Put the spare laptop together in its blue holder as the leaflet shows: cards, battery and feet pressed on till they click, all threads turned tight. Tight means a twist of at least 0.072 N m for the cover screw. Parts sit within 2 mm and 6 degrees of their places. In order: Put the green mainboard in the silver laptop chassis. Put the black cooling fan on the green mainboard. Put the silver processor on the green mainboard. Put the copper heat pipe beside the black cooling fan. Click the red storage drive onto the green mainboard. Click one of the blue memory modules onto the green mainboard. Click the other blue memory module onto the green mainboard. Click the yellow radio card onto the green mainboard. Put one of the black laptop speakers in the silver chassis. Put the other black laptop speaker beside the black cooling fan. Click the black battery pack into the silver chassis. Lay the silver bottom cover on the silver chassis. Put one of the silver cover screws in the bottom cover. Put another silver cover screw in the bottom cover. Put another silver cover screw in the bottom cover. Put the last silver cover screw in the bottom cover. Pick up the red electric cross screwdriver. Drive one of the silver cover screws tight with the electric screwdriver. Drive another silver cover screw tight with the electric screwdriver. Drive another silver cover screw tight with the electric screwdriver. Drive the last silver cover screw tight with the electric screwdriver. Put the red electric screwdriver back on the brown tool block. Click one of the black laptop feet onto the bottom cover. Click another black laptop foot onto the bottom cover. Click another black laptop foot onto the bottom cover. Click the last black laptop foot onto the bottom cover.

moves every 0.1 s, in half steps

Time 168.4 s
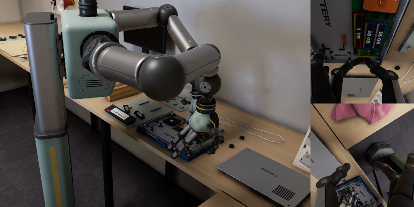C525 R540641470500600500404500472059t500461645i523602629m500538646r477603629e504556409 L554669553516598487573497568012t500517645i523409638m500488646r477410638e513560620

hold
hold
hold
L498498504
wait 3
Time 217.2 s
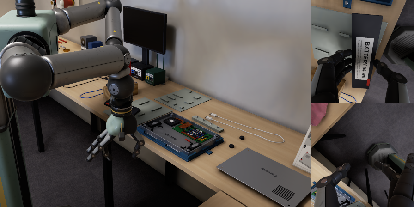C525 R478641461500600500402500482059t500461645i523602629m500538646r477603629e435556404 L462667606513597519443523421051t500536645i523467647m500467647r477467647e447558654

L541490467497444502500e532490456
L539492466496442501500e532476446
L537492470496444501500e525480454
L537494470494444499500e521498462
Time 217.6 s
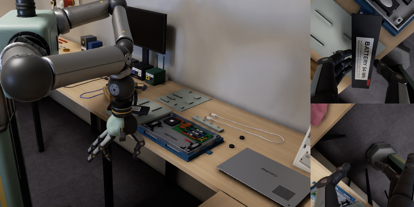C525 R478641461500600500402500482059t500461645i523602629m500538646r477603629e435556404 L470666599504598521477521405051t500536645i523467647m500467647r477467647e453554644

L537496470494444499500
L539496469494442499500
L539498469496442498500e519496461
L537498470496444498500e517492460
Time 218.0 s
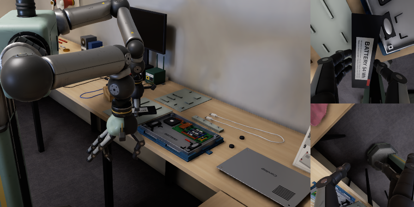C525 R478641461500600500402500482059t500461645i523602629m500538646r477603629e435556404 L480666591495598517525518405051t500536645i523467647m500467647r477467647e457555637

L541496467495442496500
L537496470495444496500
L537498473496444498500
L538498471496444498500
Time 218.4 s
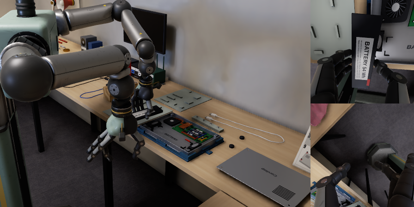C525 R478641461500600500402500482059t500461645i523602629m500538646r477603629e435556404 L489666584490599511563515424051t500536645i523467647m500467647r477467647e460558631

L537498470496444495500
L536496468496444495500e512506469
L536496468496442495500e511498467
L537494470498444494500e510506470
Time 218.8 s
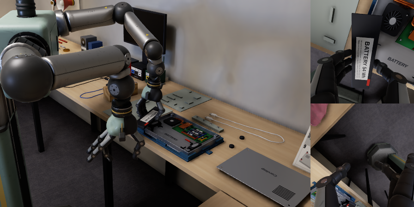C525 R478641461500600500402500482059t500461645i523602629m500538646r477603629e435557404 L497666578490599506587511452051t500536645i523467647m500467647r477467647e463560626

L537496470499444496500e511518472
L537498470498442497500e512522469
L537500470496442495500
L536500471498444494500
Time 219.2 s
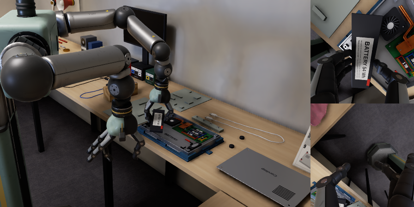C525 R478641461500600500402500482059t500461645i523602629m500538646r477603629e435556404 L507666570492600500600508499051t500536645i523467647m500467647r477467647e465564620

L536502468501442494500
L535506469501444494500e509516458
L535510469499442496500e507512452
Re504498502 L536510471499442496500e506516451
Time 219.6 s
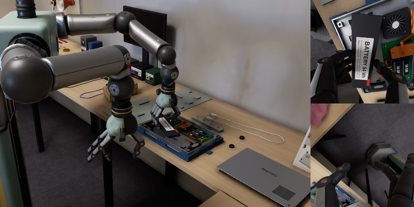C525 R478641461500600500402500482059t500461645i523602629m500538646r477603629e435557404 L515668563495600498591505541051t500536645i523467647m500467647r477467647e467568612

L534510472502446496500
L526510478502456496500
L516508485500468497500
L507500492500482497500
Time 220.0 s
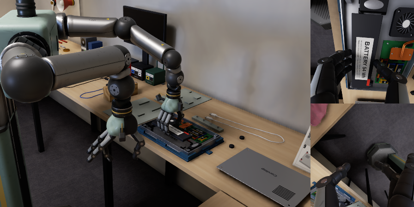C525 R478641461500600500402500482059t500461645i523602629m500538646r477603629e435557404 L521671558498600498574503567051t500536645i523467647m500467647r477467647e468572604

L500498500
hold
hold
hold
L496508501
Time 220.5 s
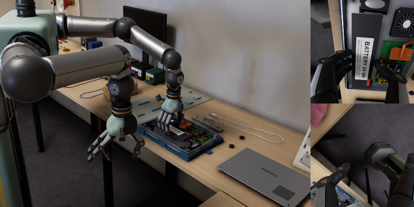C525 R478641461500600500402500482059t500461645i523602629m500538646r477603629e435557404 L521671558498600498574502567051t500536645i523467647m500467647r477467647e468572603

L496518501
L496516501
L497510502
L497510502
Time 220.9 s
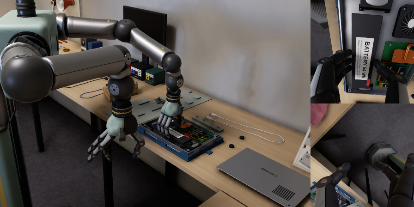C525 R478641461500600500402500482059t500461645i523602629m500538646r477603629e435557404 L521675558498600499574502567051t500536645i523467647m500467647r477467647e468575602

L496508501
L497504500
hold
hold
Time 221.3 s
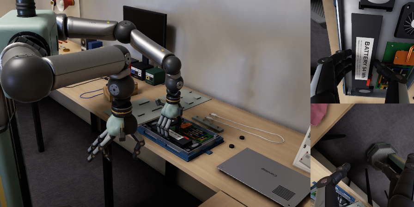C525 R478641461500600500402500482059t500461645i523602629m500538646r477603629e435557404 L521676558498600498574502567051t500536645i523467647m500467647r477467647e468576602

hold
hold
hold
L497496502
L497494502
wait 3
L497498502498498501500
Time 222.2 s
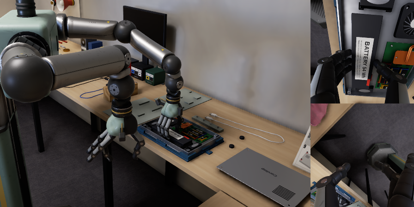C525 R478641461500600500402500482059t500461645i523602629m500538646r477603629e435557404 L521676558498600498574502567051t500536645i523467647m500467647r477467647e468576602

L496500501
L496502501
L497502502
L497502502
